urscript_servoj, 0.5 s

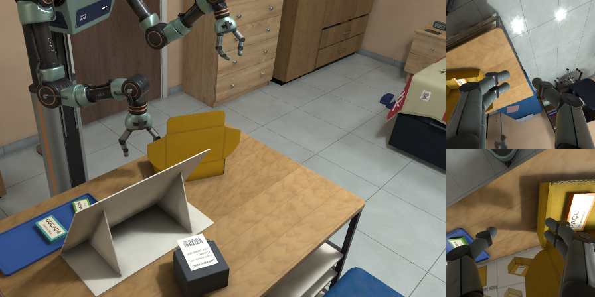R joints 7 9 105 6 -108 -41, 457 -293 112, 5 -5 -100, 75 67 0, 80, tips 0 -49 145, 12 48 147, -12 48 147. L joints 35 -1 101 5 -112 -137, 615 206 315, 40 -10 -91, 72 64 24, 37, tips 0 28 146, 12 -26 146, -12 -26 147. Torso joints 862. Base. Camera 1063 -1376 955, -23 80 -56, 94 32 7
servoj([0.1161, 0.1567, 1.8271, 0.1072, -1.8854, -0.7073]) # right
rq_move(94) # right
set_thumb([0.000, -0.049, 0.145]) # right
set_index([0.012, 0.048, 0.147]) # right
set_middle([-0.012, 0.048, 0.147]) # right
servoj([0.6058, -0.0250, 1.7648, 0.0870, -1.9540, -2.3991]) # left
rq_move(181) # left
set_thumb([0.000, 0.028, 0.146]) # left
set_index([0.012, -0.026, 0.146]) # left
set_middle([-0.012, -0.026, 0.147]) # left
set_torso([0.862])
set_base([0.000, 0.000, 0.0000])

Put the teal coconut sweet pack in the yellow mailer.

servoj([-0.1281, 0.7728, 1.8616, 0.7116, -1.6153, -0.6667]) # right
rq_move(93) # right
servoj([0.6069, -0.0251, 1.7617, 0.0854, -1.9525, -2.3997]) # left
set_thumb([0.000, 0.027, 0.146]) # left
set_middle([-0.012, -0.027, 0.147]) # left
set_base([0.000, 0.000, 0.0003])
